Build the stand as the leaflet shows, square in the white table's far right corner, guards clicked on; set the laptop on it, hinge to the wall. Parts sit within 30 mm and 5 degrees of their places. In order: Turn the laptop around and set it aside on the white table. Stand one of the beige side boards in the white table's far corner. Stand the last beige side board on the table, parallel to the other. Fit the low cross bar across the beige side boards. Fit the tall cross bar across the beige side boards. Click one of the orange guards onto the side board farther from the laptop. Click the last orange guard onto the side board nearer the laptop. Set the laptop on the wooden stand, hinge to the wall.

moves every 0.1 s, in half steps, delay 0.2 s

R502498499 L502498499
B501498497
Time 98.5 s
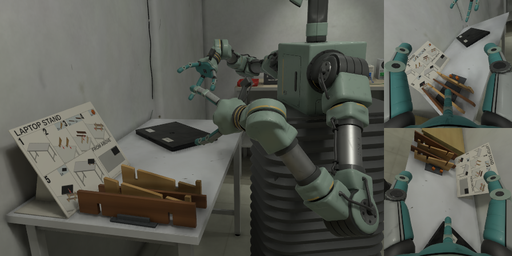C515 R503545570450554433417493555142t500418647i571541647m429541647e569539663 L512550466456512589590501545142t500582647i571459647m429459647e584596409

B502493488
B504486476
B505479464
B507472454
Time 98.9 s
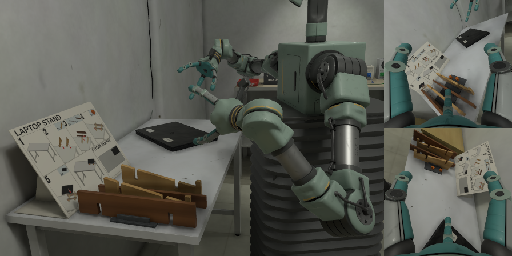C515 R503545573449555434418492557142t500418647i571541647m429541647e570539665 L510550469458511590590501543142t500582647i571459647m429459647e582596410

B508465444
B509460435
B509456428
B510454423
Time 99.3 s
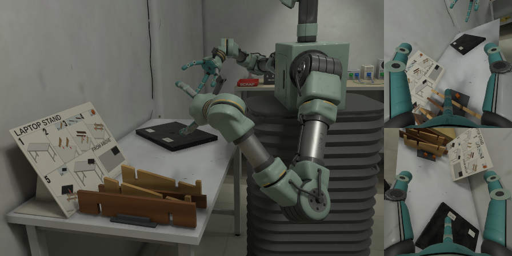C515 R507545600440555442427493568142t500418647i571541647m429541647e586539679 L500550496471512595596501529142t500582647i571459647m429459647e564596425

B510452420
B510451418
B510450419
B510452421
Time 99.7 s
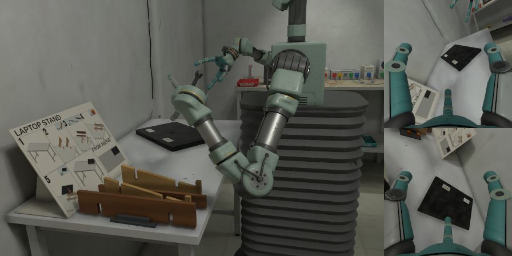C515 R523545640428554457444493583142t500418647i571541647m429541647e616539699 L492550540493512599600501507142t500582647i571459647m429459647e540596455

B510455426
B509459431
R502496495 B508463439
B507469448
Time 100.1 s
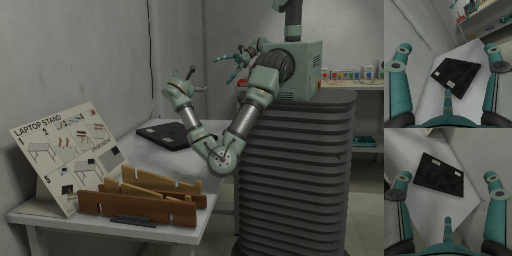C515 R547546676420554473464493593142t500418647i571541647m429541647e651539712 L494550585515512598599501485142t500582647i571459647m429459647e521596492

B506475459
B505482470
B503489482
hold
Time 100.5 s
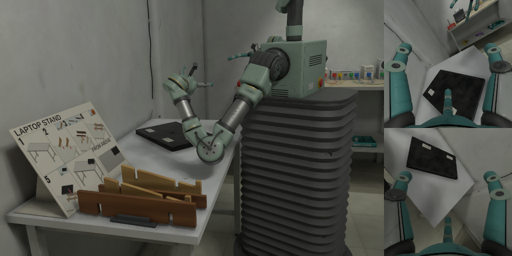C515 R566546695417554485478493597142t500418647i571541647m429541647e676539716 L501550613529512595596501471142t500582647i571459647m429459647e514596519

hold
hold
hold
hold
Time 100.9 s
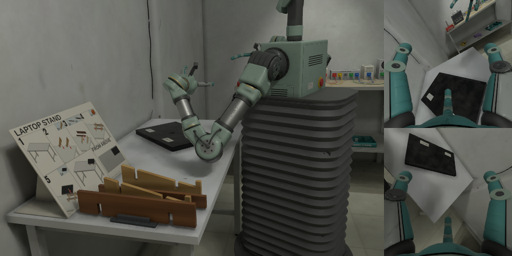C515 R568545697417554487480492598142t500418647i571541647m429541647e681539717 L502550616531512594595501469142t500582647i571459647m429459647e513596525

hold
hold
hold
hold
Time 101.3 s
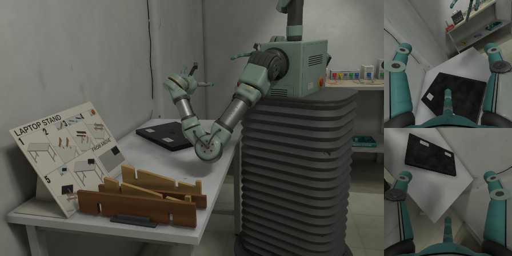C515 R569546697417554487480493598142t500418647i571541647m429541647e682539717 L502550616531512594595501469142t500582647i571459647m429459647e513596525

R484510499503496497500 L487510501491496495500
R465524501506490495500 L473524508481494493500
R443542500511484491500 L457540516470490487500
R428552500514480487500 L446550521462488484500
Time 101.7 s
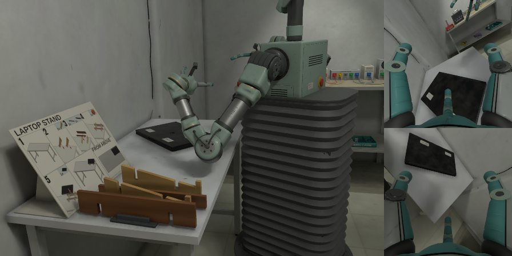C515 R568546697418555486479492597142t500418647i571541647m429541647e681539717 L501551617530513594595499470142t500582647i571459647m429459647e513596525

R417560496515478484500 L440556523457486483500
R412562494517476484500 L436556523455484483500
R410564491517474484500 L436558523455484483500e450452512
R411566488517474484500 L437560525455484483500
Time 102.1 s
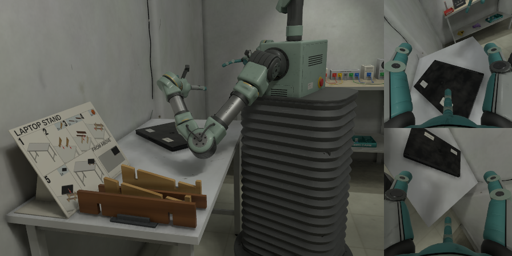C515 R556555697423562482468488594142t500418647i571541647m429541647e664550722 L493560620526530592596485477142t500582647i571459647m429459647e507590523

R411568484517474484500 L437562527454484482500
R412568481518474483500 L437562527454484482500
R414568476518474483500e378536488 L437560527454484482500
R415568473519474485500 L440560528453484484500
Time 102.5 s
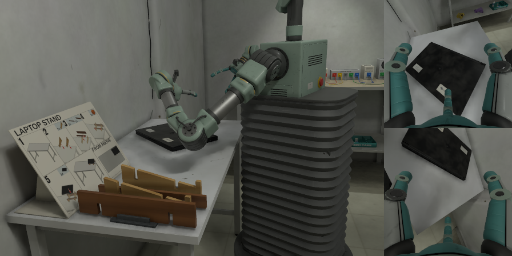C515 R542566695433570477453483587142t500418647i571541647m429541647e644557724 L482570624523550584595472491142t500582647i571459647m429459647e499582525

R417570468517474485500 L442560527453486484500
R418570465517474484500 L442558527453486484500
R420568460517474484500 L442558527453486484500
R421568457518474483500 L445558528452484487500
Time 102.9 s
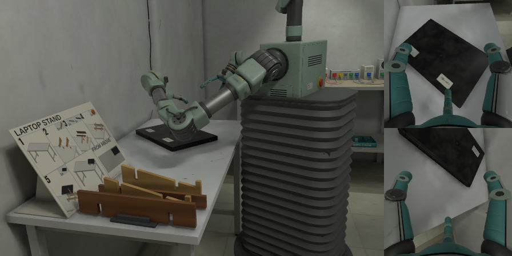C515 R528578691443578475439480577142t500418647i571541647m429541647e625562722 L472581629523568570592462507142t500582647i571459647m429459647e491575532

R423568452519474485500 L445556528452484487500
R426568448517474485500 L446556527452484487500
R429564447517476485500e397514444 L446554527454484486500
R434562447516476486500e402514440 L450554525455486488500
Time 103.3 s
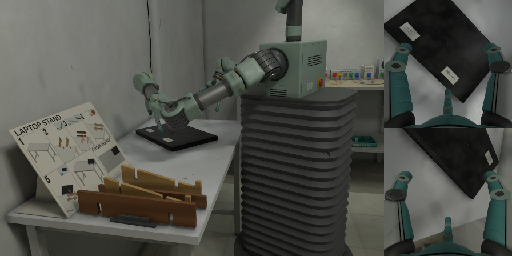C515 R515590684454586476427479565142t500418647i571541647m429541647e608564716 L462592633524582552587458525142t500582647i571459647m429459647e485567544

R442554450514480487500e411512440 L453548522457486489500
R449548455512482488500 L458544519460488490500
R458540462511484491500 L464536517465488492500
R466532469509486491500 L471528513472490496500
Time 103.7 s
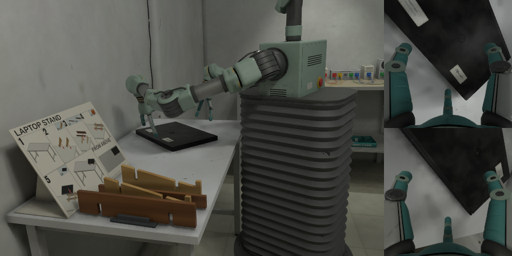C515 R504600676465591478417481553142t500418647i571541647m429541647e592566707 L454601636528590533581459542142t500582647i571459647m429459647e481559559

R479520479 L484516508481494498500
hold
hold
hold
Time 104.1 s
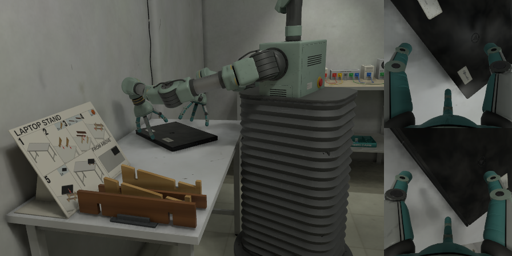C515 R499606672471593480413483546142t500418647i571541647m429541647e583567701 L449606638530593521578463552142t500582647i571459647m429459647e481553574

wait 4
R504496500 L506494499
L508494498
hold
R504496500
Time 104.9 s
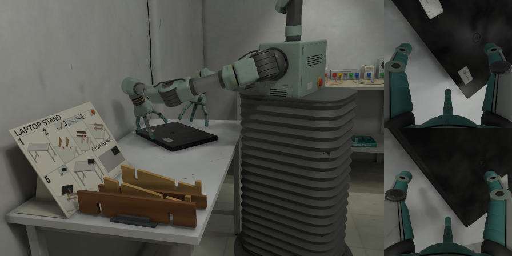C515 R499606671471593480413483546142t500418647i571541647m429541647e583567700 L449606638530593520578464552142t500582647i571459647m429459647e481552575

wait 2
L504494500
R502494499
Re494506501 Le501508511
Re493510503 Le500514509
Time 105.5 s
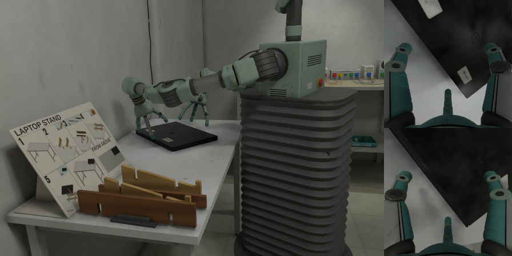C515 R499606671471593480413483546142t500418647i571541647m429541647e583567700 L449606638530593520578464552142t500582647i571459647m429459647e481552575

Re491514504 Le497520508
Re490514507 Le496518506
Re490516507 Le494518507
R504496500e491518509 Le494520507
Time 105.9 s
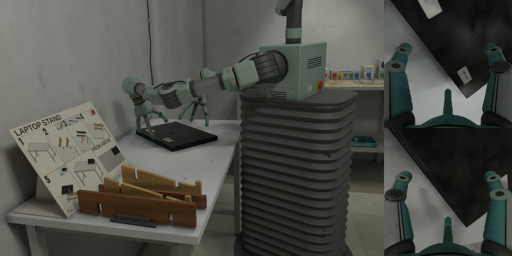C515 R499606671471593480413483546142t500418647i571541647m429541647e582568701 L449606638530593520578464552142t500582647i571459647m429459647e481554574

Re490518507 Le495520509
Re490516507 Le495520509
Re489514505 Le496518511
Re491512504 Le498516510
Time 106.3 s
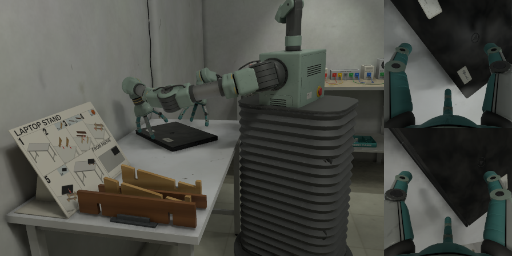C515 R499606671471593480413483546142t500418647i571541647m429541647e581571703 L449606638530593520578464552142t500582647i571459647m429459647e480558574

R502498499e493512503 L504496498e498512510
Le500508509
hold
hold
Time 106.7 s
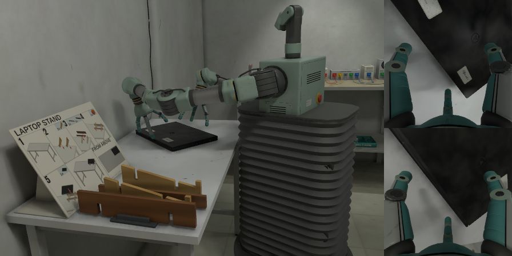C515 R499605671471593480413482546142t500418647i571541647m429541647e580572704 L449605638530593520578464552142t500582647i571459647m429459647e479561574

hold
hold
R502512499 L505514502
R499526498 L509528505
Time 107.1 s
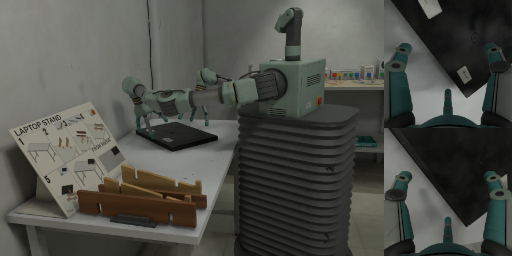C515 R499605671471593480413483546142t500418647i571541647m429541647e580573704 L449605638530593520578464552142t500582647i571459647m429459647e479562574

R497542497501500502500 L510542507
R496546495 L512546508
R496546495 L510544507
R496536495 L512536508
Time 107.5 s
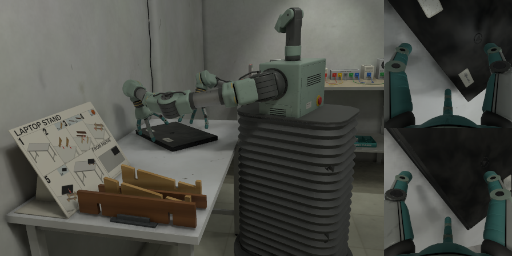C515 R498610671470593480413482546142t500418647i571541647m429541647e580575703 L450610638530593520578464552142t500582647i571459647m429459647e479564574

R490524492 L518524510
R483510486 L526510514
R476502482 L533502520
R473498479 L536498521
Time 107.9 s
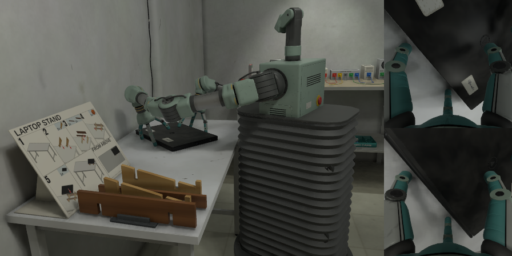C515 R497616670470593480413482546142t500418647i571541647m429541647e580580701 L452616640530593520577464552142t500582647i571459647m429459647e480568575

R474498481 L533498520
R476498480 L531498519500500500500
R480496481t500506503m503503501 Li498506502m501505502
R485496481t500510504m506506501 Li497508503m501510503
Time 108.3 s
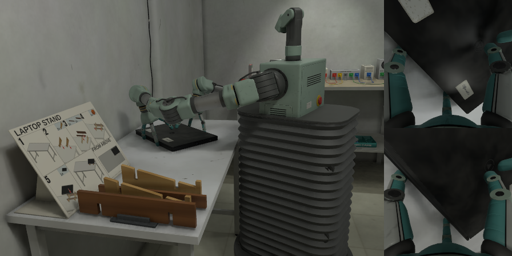C515 R494616669471594482412482545142t500412644i571541647m425537646e576579698 L455616642529594519578465552142t500582647i572452645m428452645e480570574

R489496481t500512505m508508501 Li497510504m502513504
Rt500515506m509510502 Li497513504m503516504
R492496482t500516506m510510502 L514498507i496514505m503517505
R492496484t500518507m511511502 Li496516505m504519505
R492496484t500519507m512511502 L513498505i496517505m504520505
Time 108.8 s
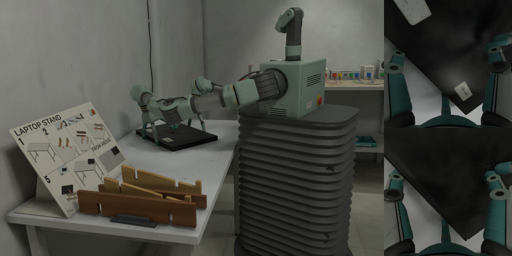C515 R493617669472594482412482543142t500410643i571541647m423535645e575578697 L456616643527594519578467553142t500582647i571449644m428449644e481570574

R492496484t500520507m513512502 L514498507i495517505m504520505
Rt500521507m513512502 Li495518505m504521505
Rt500521507m514512502 Li495519505m505519505
Rt500522507m513510502 Li495520504m505520505
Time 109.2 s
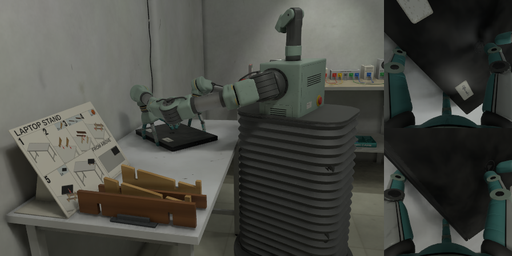C515 R493617669472594482412482544142t500413644i571541647m424537645e575578698 L455616642527594519578467553142t500582647i572453645m429453645e480570574

Rt500522507m514510502 Li495520504m505521505
Rt500523507m515511502 Li495521504m505521505
Rt500524507 Li495521504m505522505
R488488484t500524507m516511503 L520490510i495521504m505523504
R487474486t500525507m517512503 L521476512i495522504m505524504
R495466494494500507500t500525507m518512503 L530468517504498494500i494522504
R506464508494494507500t500525507m518512502e507496510 L548466524505492496500m504524504
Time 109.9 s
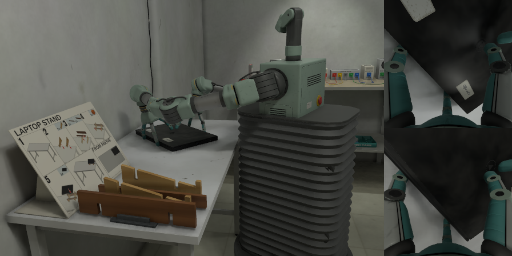C515 R494617669473595482412483544142t500415645i571541647m425539645e575578698 L455616642527595518578467553142t500582647i572457645m429456646e480570574

R521468521494488507500m518510502 L571470534505486496500i493523505m503525504
R532480531496484506500t500521505 L588482539505484496500
R536492536496482506500t500519504 L595492544505482496500i493524505m504527504
R535498537496480506500t500518504m516507502 L595500544505480496500i492525505
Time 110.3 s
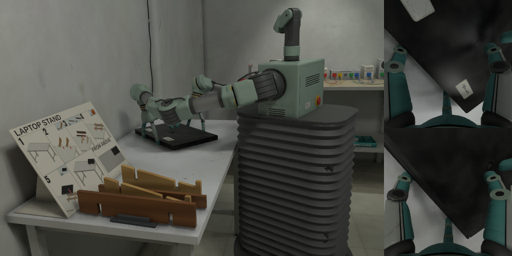C515 R495615671474594480410484541142t500421648i571541647m429543646e577577700 L456615642526594520576467557142t500582647i573456645m430455646e480570572

R533504538498480505500t500517503 L594502547505480496500i492526505m504528503
R534510540498480505500t500516503m516505502 L595504549505480496500
R537514542498478505500t500514503 L599506553504480494500i491528505e517536518
R539518546498478505500t500511503 L605512555504480494500m503535504e518538520
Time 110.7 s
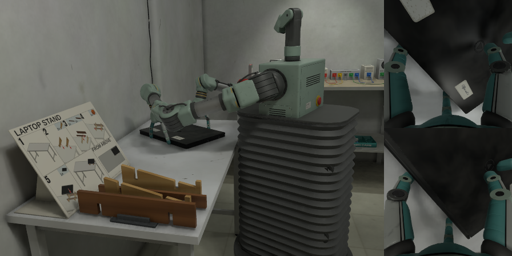C515 R502615679476594476407484532142t500423648i571541647m430545646e584578705 L466616646524594523569467565142t500582647i573455645m429452645e482577571

R541522545495476504500t500507502m515503503 L608516558506480493500i489530506m503538505
R543526546496476502500t500502500m512499503 L611522559506480493500i488532506m502541505
R543532546496474502500t500499500m512498504 L611526559507480492500i486533507m501544505e527552525
R543538546497474503500t500497499m511497504 L613532558508480494500i485535507m501547505e526550519
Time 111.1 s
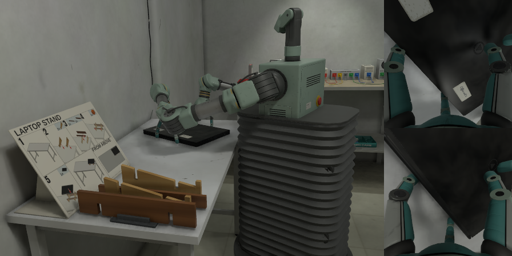C515 R507616686477594475404482522140t500430650i571541647m432548646e589579709 L475617650520595525561468573142t500582647i575454644m432447644e483579571

R544542548497474503500t500494499m512496504 L613538558508480494500i483536508m500551505e526548519
R548548551498472505500t500492499m512496505 L615542559511480495500i481537508m499555505e530556522
R548552553499472507500t500491498m513497504 L614548562513482494500i478538509m499556505e533562520
R500502504500502500500t500491498 L503500505498500501500i475540509m498559506e500502496 B500500500
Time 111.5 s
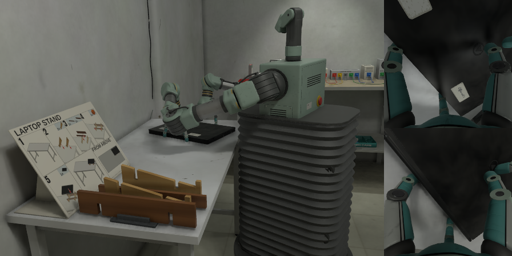C515 R513616693482594471402484512141t500429649i571541647m431546646e593579712 L486617655517595524551470581142t500582647i579454642m434442643e484581575

Rt500491497m513496504 L487500500500506500500i472541510m498561506e497500488
R480500476496508502500t500493498m509491505 L474498496i469540510m498558505
Rt500498499m510492505 Li477533504
Li481527503m508537501
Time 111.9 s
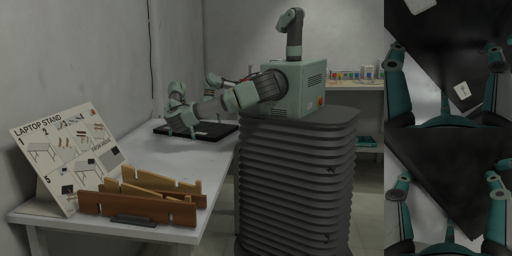C515 R516617698484595473402486510142t500418647i571541647m432546646e594577713 L489617656515597520548476584142t500582647i574465646m431457647e484579578

Rt500503501m511494504 Li484523502m510532501
Rt500505502 Li486519502m511530502
Rt500507503 Li487516502m512527502
Rt500508503 Li489513502m512526502
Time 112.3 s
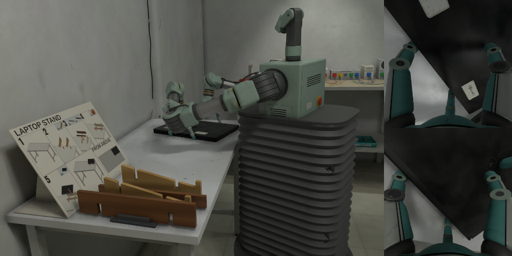C515 R515617698482595474402484509142t500413645i571541647m428540647e594577713 L487617656513597522549474583140t500582647i567474650m425469647e484579575

R496500478489500501500t500509503m514499504 L518496516505500491500i490511503m512524503
R496500473487500501500t500510504m515499504 L523494520509502487500i491508503m513523503
R495498469486500502500t500511504m515500504 L527490525512504483500i492507503m513522503
R493498466484500503500m516500505 L530490528516506482500i492507502m512522503
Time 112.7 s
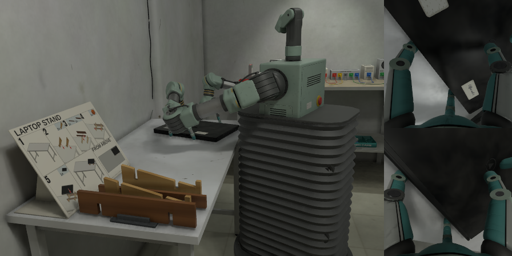C515 R516617698482595473402484508142t500413644i571541647m427539646e594578713 L487617656514596524550473582141t500582647i568473650m426468647e484580575

R490498463484500503500t500512505m517500505 L531492530515506484500i492508502m511525503
R485498458t500513505m518501505 L532494531i491508503m512525504
R481500454t500515505m520501506 L530494532i490510503m512528504
R479500450487502501500m521501506 L531496534i491513504m513530505
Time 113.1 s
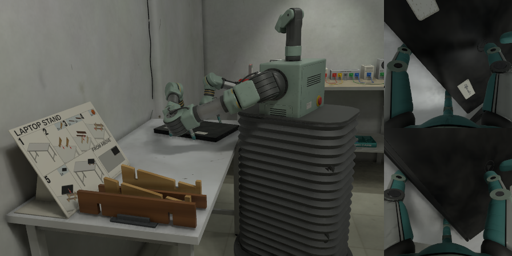C515 R516616698481594471402483508142t500413645i571541647m424538645e595578713 L489616658519594529551465579142t500582647i570460647m427458646e484582574

R478500448t500518506m523504506 L530496532
Rt500520507m525505506 Li489517506m515535507
Rt500522507m527506506 Li490522506m515537507
Rt500523508m528507506 L523498522505498491500i490525506m515540507
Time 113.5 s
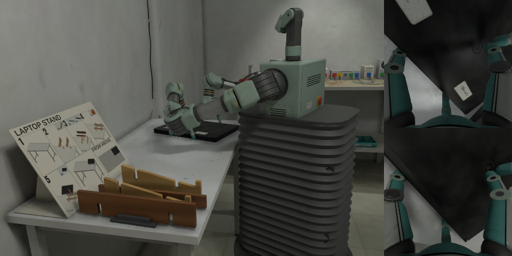C515 R515616697482594472402483507142t500411644i571541647m422535645e594578713 L491616660520594529552465578142t500582647i570450645m428450643e485582575

R484498455t500524508m529508506 L523498520i490527507m516543508
R484498457t500526508m530509506 L522496519i490528507m516544507
R485498458t500527508m531509506 L522496519i489530507m516546507
R483498459t500527508m532509506 L522496519i489530507m517548507
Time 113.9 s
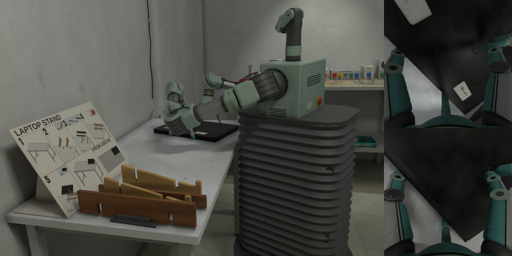C515 R515616697482595473402483507142t500412644i571541647m422536645e594578712 L491616660520594529551465578142t500582647i571450644m428449643e485582576

R483498459t500528508m533509506 Li488531507m516549506
Rt500528507m532507506 Li487530507m516550505
Rt500528507m533507506 Li486531507m516551505
Rt500528507m534508506 Li486532508m516552505
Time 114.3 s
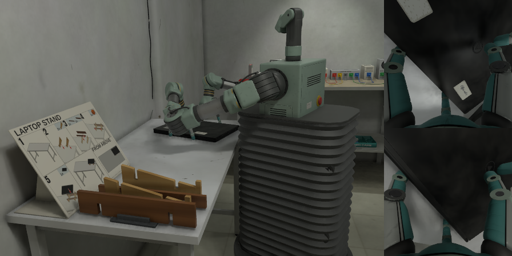C515 R516616697483594472402484508142t500415645i571541647m424539645e594578713 L490616659520594529551465579142t500582647i572453644m430450645e485582575

Rt500528507m535508506 Li485533508m516553505
Rt500528507m536508506 Li485534507
R482496456t500529507m537507506 L524494524i484535507m516553504
R482484456m537507505 L524484524i484536507m516553504
R483470459m538506505 L529470524i483537506m516553504
R494462468485494507500t500528506 L546460532506496495500i482538506m517553504
R506456480485488507500m538505505 L566454538506490495500i482538506m516553503
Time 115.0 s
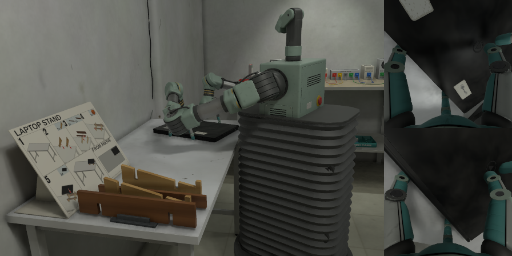C515 R516616698483595472402485508142t500418647i571541647m426542645e594577713 L490616659520594528550465579142t500582647i573455645m432451646e484582575

R518456492485482507500m539505505 L587458546507484497500i481538506m516553503
R525462497487478506500 L598466550507480497500i480539506
R527470501487476506500m540505505 L603472552508478498500i480540505e522510552
R527474501487476506500m541504504 L602478554508478498500i479540505e518500553
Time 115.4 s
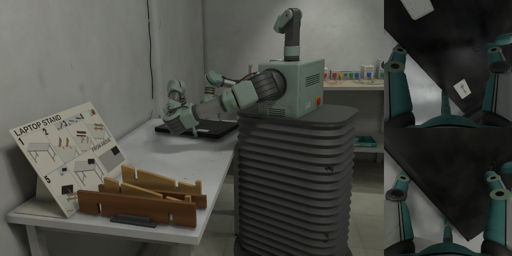C515 R519614701485594470401485504142t500419647i571541647m426542646e597575715 L494613660520594529545465582142t500582647i574456645m433451646e484581577

R526476499487476506500t500526505 L600478555510478498500i479541505e517492556
R526476499489476505500m542504504 L598478556511480499500i479541505e518490558
R525476497489476505500 L597476557511480499500i478542505e520490563
R525476497489476505500 L597476557512478501500e522486567
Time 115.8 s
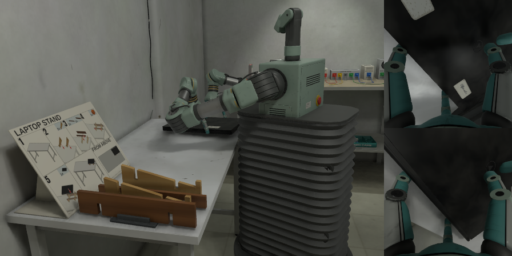C515 R526612708489594467401486491142t500418647i571541647m427542646e601573718 L507612665517594530534466588142t500582647i573456645m433451646e486581582

R525478497487476506500m542504504 L595476558512478501500i477543505e526484572
R524478495487476506500m543504504 L591476559512480501500m516553502e524474571
R521478493489478505500 L581476557512482501500i476543504e526472570
R516480486489482505500 L568476552512484501500i476544504m516552502e521470561
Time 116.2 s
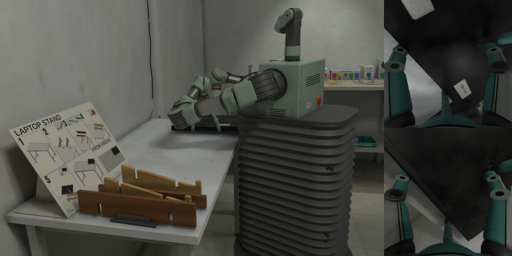C515 R533611715494594466403486479142t500418647i571541647m428541646e605571720 L520611669513594532523466591142t500582647i573457645m433452646e488579589

R504482474m543504504 L547476544i475544504e516476545
Le512484532
L513476534
Rm543504504 Li475544504m516550502
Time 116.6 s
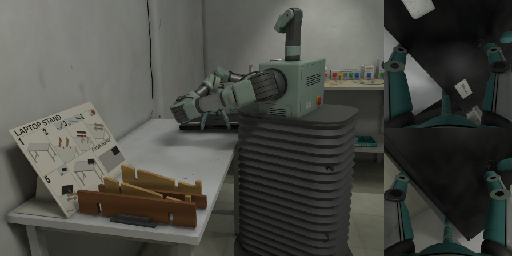C515 R539611721497594466406486469142t500418646i571541647m428541646e607570721 L531611673509594532513467593142t500582647i573458646m434454647e490575597

Rm544504504 Lm515550502
Li474544504
B500499502
Rm544504504 Li474545504m515549502 B499497507
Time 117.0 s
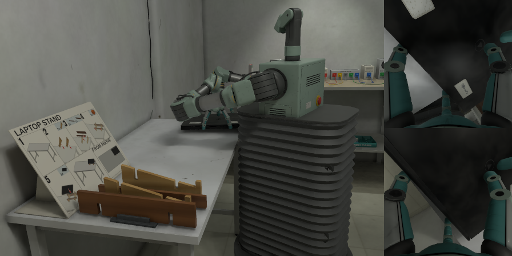C515 R539611721498594466406486468142t500417646i571541647m428541646e607570721 L532611674509594532512467594142t500582647i573458646m434454647e490574597

Rt500527506 Li473545504m514549502 B498494514
B497491522
B496488530
Rm544504504 B495484538
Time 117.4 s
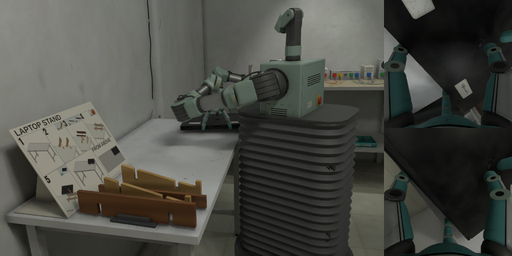C515 R537611720499594466407486466142t500417646i571541647m428541646e606569722 L531611672509594532510467594142t500582647i573458646m433454647e491574596

Li472545504 B495481545
Rm545504504 Li472546504 B494479552
R489486452 Lm513548502 B493476557
L498478529 B493474563
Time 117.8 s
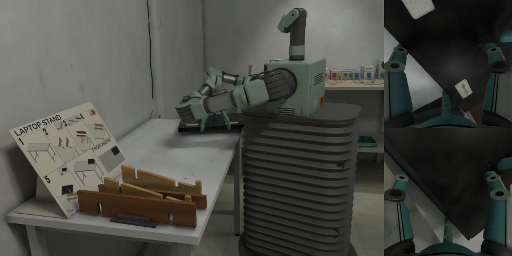C515 R529610715503594466412486455142t500417646i571541647m428541646e597569724 L528611667505594533499467594142t500582647i573458646m433454647e497574587

Li471546504 B493471569
B492470574
Rt500527507 Lm513548502 B491468577
Li472546503 B491467580
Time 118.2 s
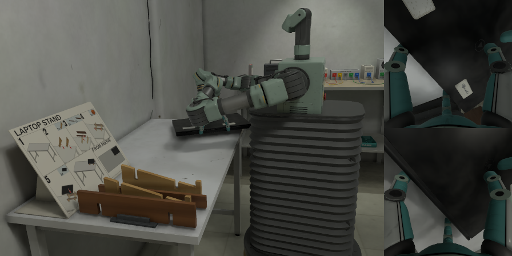C515 R516611705509594467421486440142t500417646i571541647m429541646e582570726 L524611657498594533481467592142t500582647i572458646m433454647e508574573

Rm545505504 Lm513548502 B491465583
B491464586
B491463587
R511484451488498497500 B491463587
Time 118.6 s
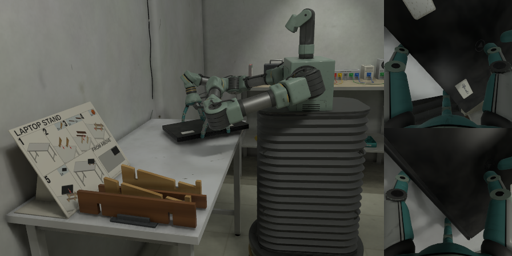C515 R503611688517594470438486423142t500417647i571541647m429541647e563570725 L523611644490594532460467586142t500582647i572458646m432455647e526574559

R515484451t500527506 Lm512548502 B491464587
B492465586
B492465585
B491465582
